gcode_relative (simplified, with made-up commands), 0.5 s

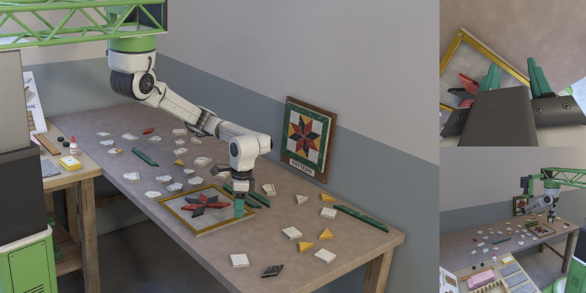R 536 -293 74, 0 1 -100, -69 -73 0, 47. Base. Camera -488 -1238 897, 64 66 -40, 73 -68 5

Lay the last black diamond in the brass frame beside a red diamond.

G91 G1 X-33.9 Y-105.7 Z0.8 A-0.1 B-0.3 C6.7 S47.2
